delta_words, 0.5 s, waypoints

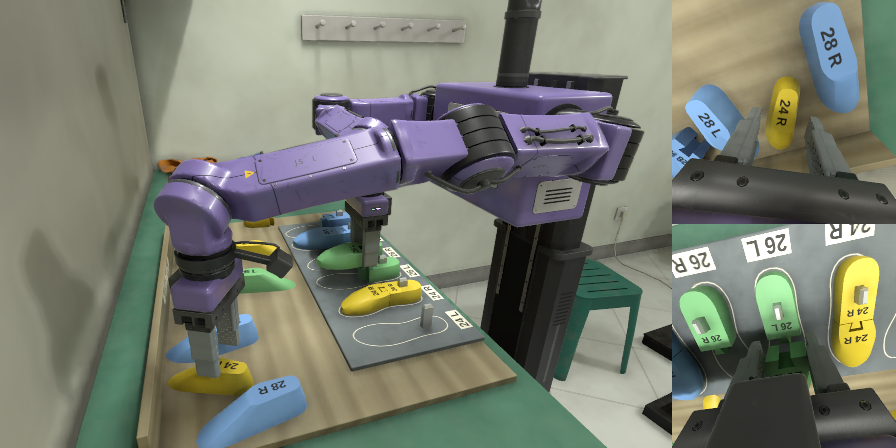R 56 354 706, 0 100 0, 32 0 -95, 49. L -152 361 432, 0 100 0, -18 0 -98, 51. Base. Camera 1249, 0 38 92, 100 -1 0

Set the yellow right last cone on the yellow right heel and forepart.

R right 2 down 25 tipaway 0 close 10 L right 1 down 35 near 1
